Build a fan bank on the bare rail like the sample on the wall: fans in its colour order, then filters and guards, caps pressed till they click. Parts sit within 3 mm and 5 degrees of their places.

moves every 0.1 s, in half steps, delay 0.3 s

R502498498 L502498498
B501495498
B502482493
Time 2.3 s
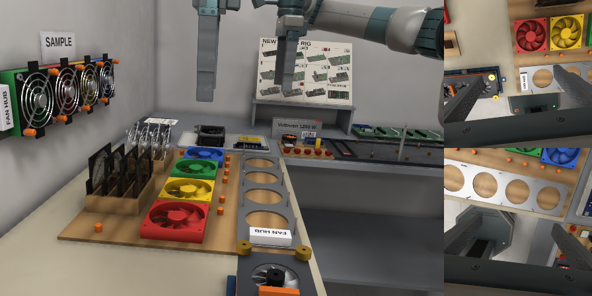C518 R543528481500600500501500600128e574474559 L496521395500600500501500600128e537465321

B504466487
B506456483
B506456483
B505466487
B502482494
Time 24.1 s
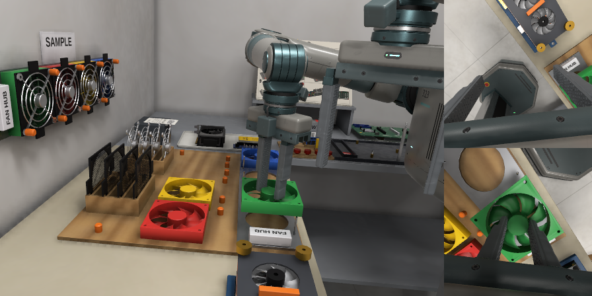C518 R531576418500600500566500425039e534504502 L555541360500600500417500555128e582497284

R502514502
hold
hold
hold
hold
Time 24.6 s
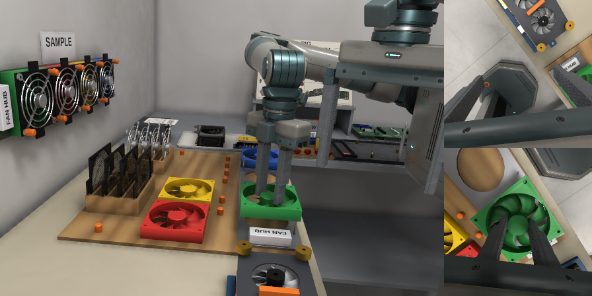C518 R531579418500600500566500425039e534506502 L555541360500600500417500555128e582497284

hold
R502518504
R502534504
R502548504
R502556502
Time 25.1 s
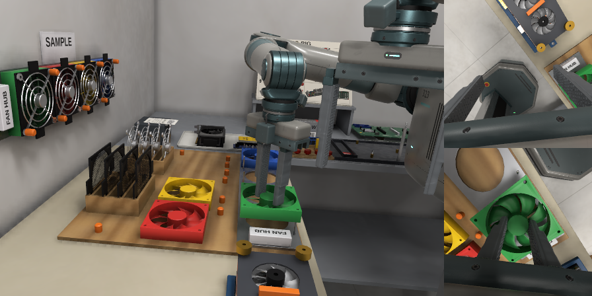C518 R531579418500600500566500425039e534506502 L555541360500600500417500555128e582497284

R502558502
R504556502
R502542502
hold
hold
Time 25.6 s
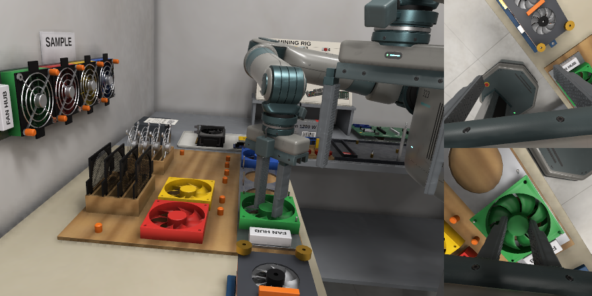C518 R531587418499600502566502425039e533511501 L555541360500600500417500555128e582497284

hold
hold
hold
R502514502
R504502502500500500517
R504500502
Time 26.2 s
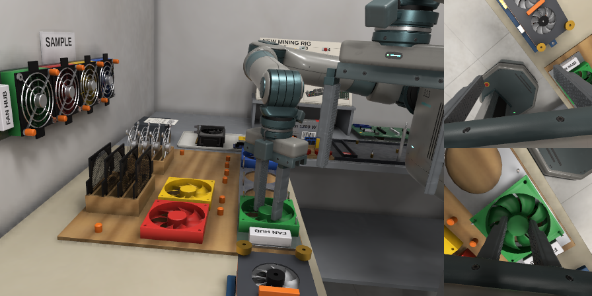C518 R531588418500600500566500425039e533512502 L555541360500600500417500555128e581497284

hold
hold
R506496500
R504472502
R503444512500498500500 L500500506500500500496
R505424542500488500500 L486506521500502500500
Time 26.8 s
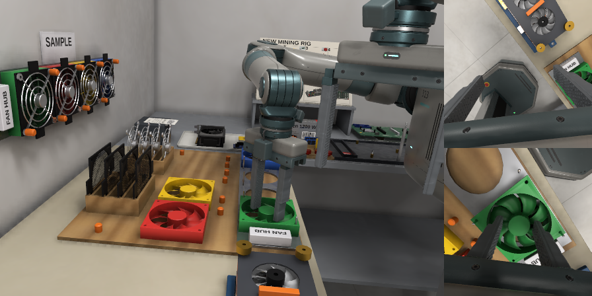C518 R531588418500600500566500425056e533512502 L555541360500600500417500555128e582497284

R510422583500478500500 L471516542500504500492
R514436625500466500500 L446530570500506500500
R516450656500460500500 L424540594498508500492
R519462674500454500500 L411548611500510500500e389488588
R520466680500452500500 L402552621500510502492
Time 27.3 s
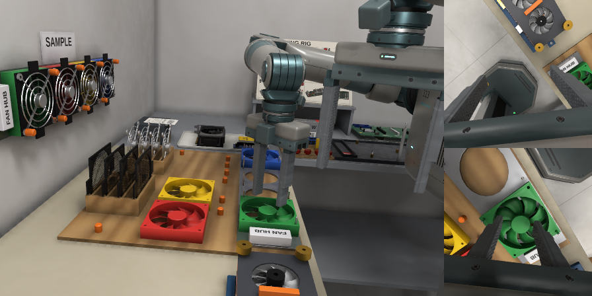C518 R532577424500600500571500429056e535505512 L553542363500600500417500556117e576496287

R520468682502450498500e571498668 L400554623500512502500
R522468682502450498500e583504667 L400556625500512502491
R522470682502450498500e596506664 L398556626502512502500
R522470684502450500500e608510659 L398556626502512502492
R522470684502452500500e619512652 L396556626502512502500
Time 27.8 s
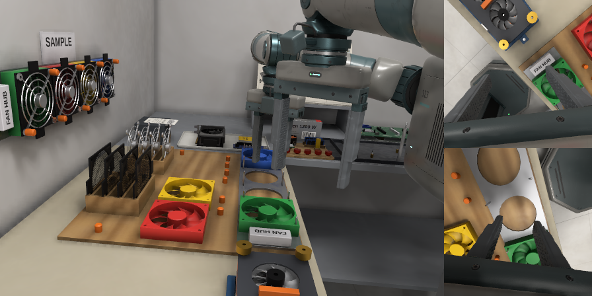C518 R535570457499600499589500454056e546504545 L535552384501600499421501561091e555495306

R520470684502452500500 L398556626500512502492
R520470682502452498500 L396556626500510502500
R520470682500450498500 L396556624502510504492
R522470682502450498500 L396556624502512504500
R522468682502450500500e643522593 L396556622502512504490
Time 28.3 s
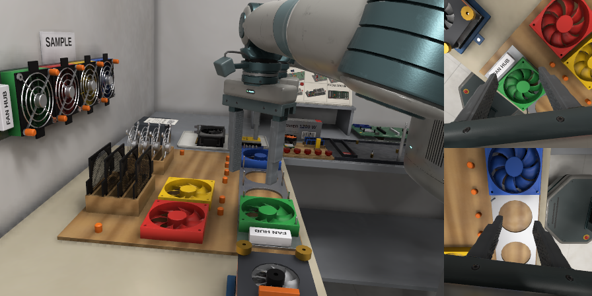C518 R539564495499600500599501487056e569507574 L513564410501600499427501568076e537499330

R520468680502450500500 L400552619502512502500
R520468680502452500500 L407550609502510502500
R521470674502452500500 L423540590502508502500
R519472664502456500500 L441530568
R517476638502462500500 L465518539500504504500
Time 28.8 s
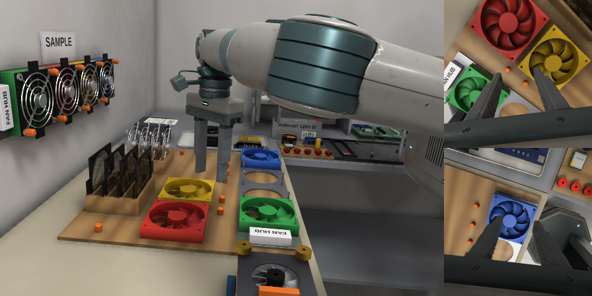C518 R542558530500600499598500520056e596511592 L494574434501600500432501573058e527507356

R514480603502470500500 L480508519
R509486563
hold
R501496512 L500498498502500500500
hold
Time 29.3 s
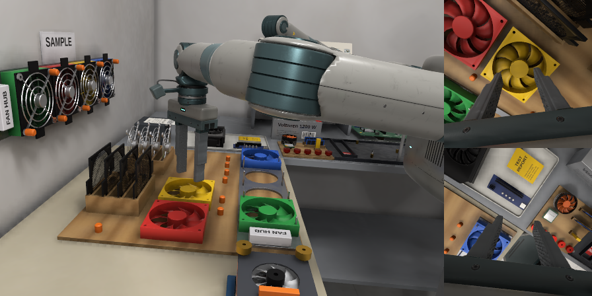C518 R545554554500600499591501542056e613515598 L487579443500600499434501575058e525510367

hold
hold
hold
hold
R500496494
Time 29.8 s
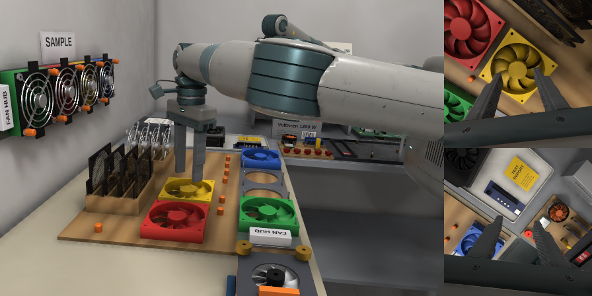C518 R545554557500600500590500544056e614515599 L486579443500600500434500575058e525510367

R501496492 L502498496
hold
hold
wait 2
L502520498
L502540498
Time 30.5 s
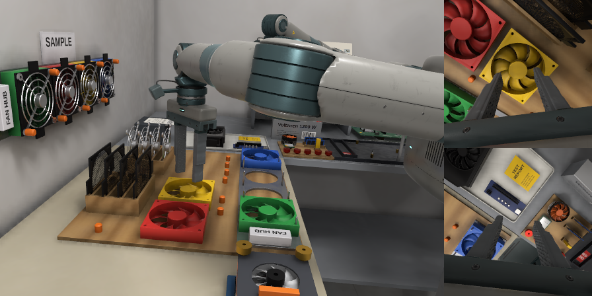C518 R545554557500600500590500544056e613515598 L486579443500600500434500575058e525510366

L502556498
L502556498
L500538498
L502522498
hold
hold
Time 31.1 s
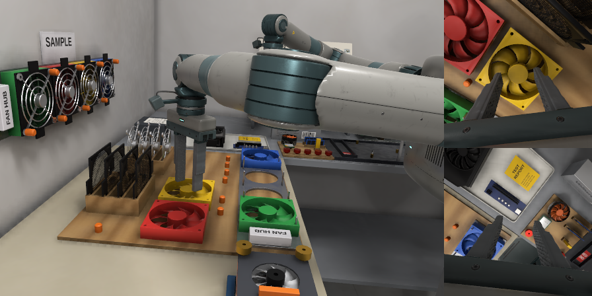C518 R545554557500600500590500544056e613515598 L486587443500600500434500575058e524515366

hold
hold
L502498498500502500460
L502498498500502500460
L502498498500500500460
L502498498500500500490
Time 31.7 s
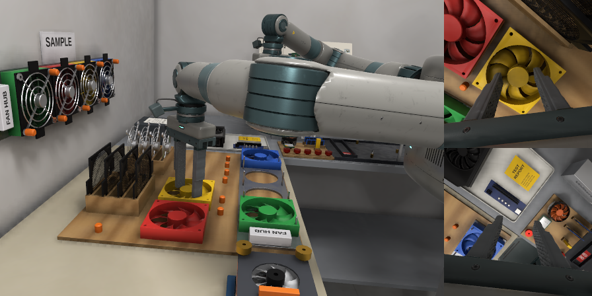C518 R545554557500600500590500544056e613515598 L486588443500600500434500575058e524516366

L502484498500500500490e499490508
L502462498500500500490e502476506
L504432502e503458510
L510408507
L529408520
L555430538
